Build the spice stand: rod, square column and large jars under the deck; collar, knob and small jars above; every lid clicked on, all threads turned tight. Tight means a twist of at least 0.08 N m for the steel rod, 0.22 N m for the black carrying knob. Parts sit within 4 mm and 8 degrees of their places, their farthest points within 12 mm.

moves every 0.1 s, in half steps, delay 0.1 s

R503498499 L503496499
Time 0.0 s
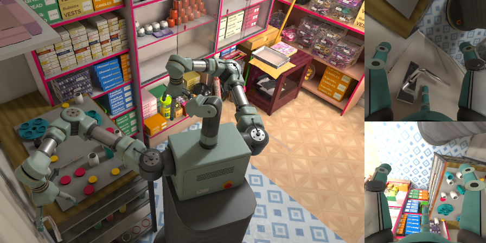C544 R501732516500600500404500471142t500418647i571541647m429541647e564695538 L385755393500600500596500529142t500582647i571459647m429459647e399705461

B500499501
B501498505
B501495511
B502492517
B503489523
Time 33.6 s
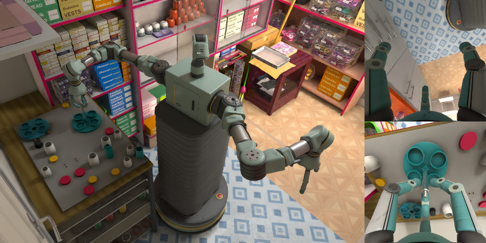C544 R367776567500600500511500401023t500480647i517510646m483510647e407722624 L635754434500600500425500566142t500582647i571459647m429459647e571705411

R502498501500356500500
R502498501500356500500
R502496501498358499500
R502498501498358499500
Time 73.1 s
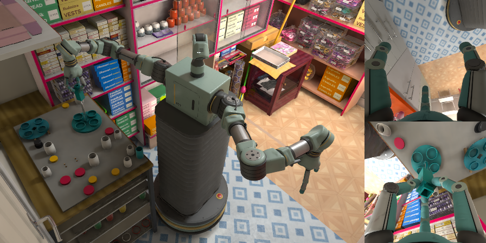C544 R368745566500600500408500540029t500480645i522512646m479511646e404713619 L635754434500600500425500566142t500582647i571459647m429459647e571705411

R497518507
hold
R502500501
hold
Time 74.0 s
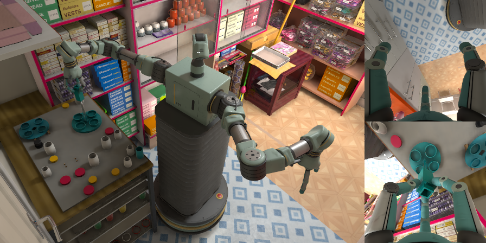C544 R367748567500600500409500541029t500480645i522512646m480511646e404715620 L635754434500600500425500566142t500582647i571459647m429459647e571705411

hold
hold
R504496500
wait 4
R502508501
R502518501i478492489m521493490
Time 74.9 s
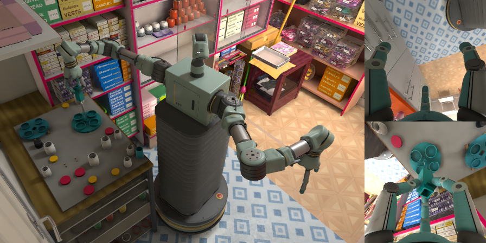C544 R367748567500600500409500541029t500480645i522512646m480511646e404715620 L635754434500600500425500566142t500582647i571459647m429459647e571705411

R501526503
R501530503
R501538503
R502548501
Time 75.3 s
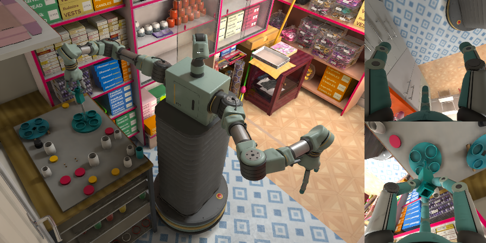C544 R367752567500600500409500541029t500480645i522512646m480512646e405716621 L635754434500600500425500566142t500582647i571459647m429459647e571705411

R502568501
R502584501
R502598501
R501602503
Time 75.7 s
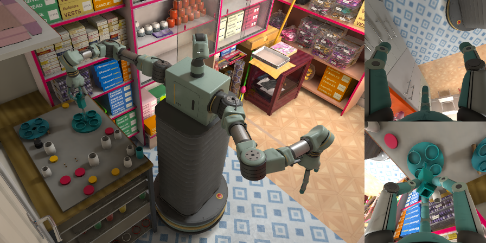C544 R367763567500600501409500541029t500480645i522512646m480512646e406718623 L635754434500600500425500566142t500582647i571459647m429459647e571705411

R501600503
R501592503
R502574501t500510496m522493490
R501556503
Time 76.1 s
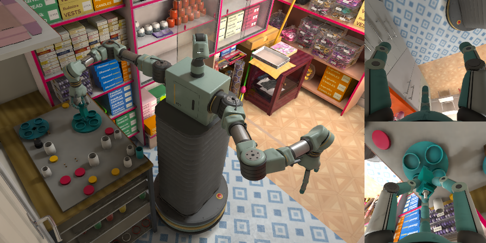C544 R367779567500600501409500541029t500480645i522512646m480511646e407720624 L635755434500600500425500566142t500582647i571459647m429459647e571705411

R501532503
hold
hold
R502498501
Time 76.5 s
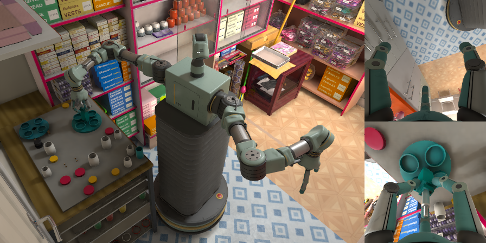C544 R367785567500600500409500541030t500480646i522512646m480511646e407721625 L635754434500600500425500566142t500582647i571459647m429459647e571705411

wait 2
R502500501499498502500
R504502500499498506500
R507504499501496507500
R507508499
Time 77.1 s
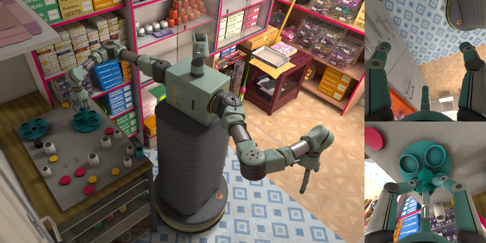C544 R367786567498600500408498540029t500480646i522512646m480512646e407721625 L635754434500600500425500566142t500582647i571459647m429459647e571705411

R504508500
R504510502
R502510501
R502512501
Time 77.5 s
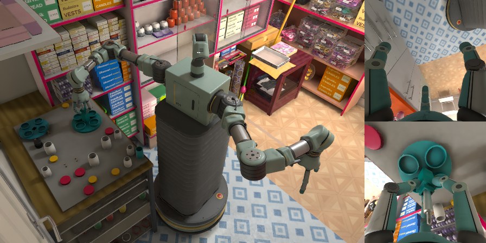C544 R368787567497600501408496539029t500480645i522512646m480512646e407721625 L635754434500600500425500566142t500582647i571459647m429459647e571705411

R502512501
R502512501
R502508501
hold
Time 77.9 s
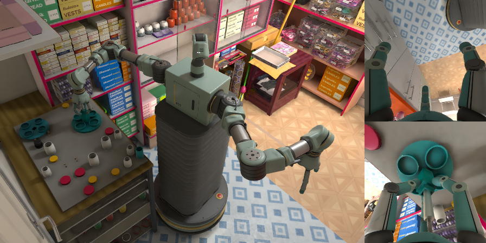C544 R368790567497600501408496539029t500480645i522512646m480512646e407722625 L635754434500600500425500566142t500582647i571459647m429459647e571705411

R502500501499500502500t500509496i477492489m522493490
hold
hold
hold
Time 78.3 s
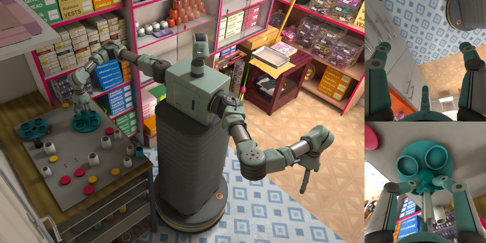C544 R368790566496600501408496539029t500481645i522513646m480512646e407722625 L635754434500600500425500566142t500582647i571459647m429459647e571705411

R502498501
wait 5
R502496501t500504498i488496495m511496495
Rt500499500i499500500m501500500
R502494501t500498500i501501500m499501500
R502494501t500497500i502501500m498501500
R502494501t500497500i503501500m497502500
R502492501t500491501i506504500m494504500
